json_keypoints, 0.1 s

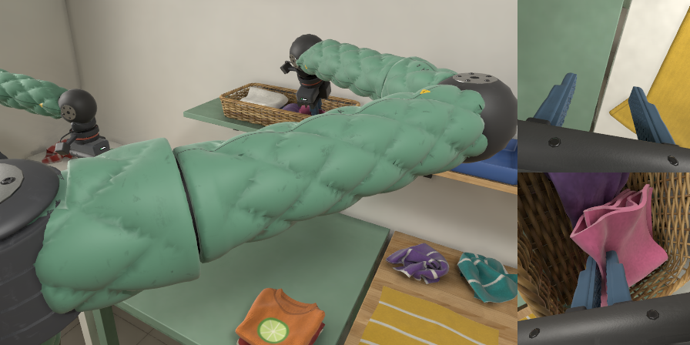R 967 -174 1208, 51 0 -86, 86 -1 51, 8. L 554 281 1043, 5 -5 -100, 0 100 -5, 58. Base. Camera -31 -546 1558, 77 43 -46, 50 -87 3
{"right": {"points": [905.7, -174.6, 1311.7, 954.5, -174.3, 1201.2, 978.6, -174.5, 1215.3]}, "left": {"points": [547.4, 287.6, 1162.2, 553.8, 320.4, 1040.5, 553.5, 242.0, 1044.7]}, "base": [0.0, 0.0, 0.000]}

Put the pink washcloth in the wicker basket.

{"right": {"points": [904.0, -174.4, 1309.6, 948.4, -174.5, 1197.5, 969.9, -174.6, 1208.7]}, "left": {"points": [547.2, 287.4, 1162.4, 553.6, 320.2, 1040.7, 553.4, 241.9, 1044.8]}, "base": [0.0, -0.1, 0.000]}
